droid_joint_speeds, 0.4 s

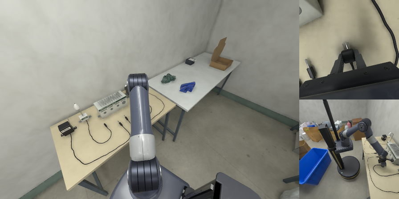R joints 51 64 69 14 35 -42, 450 -438 22, 24 -8 -97, -34 -94 -1, 31. Torso joints 550. Base. Camera -14 81 782, 39 -62 -68, -84 -54 0

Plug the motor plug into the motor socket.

[-0.13, -0.22, -0.03, -0.08, 0.25, 0.12, 1.00, -0.001, 0.000, 0.000, 0.000]
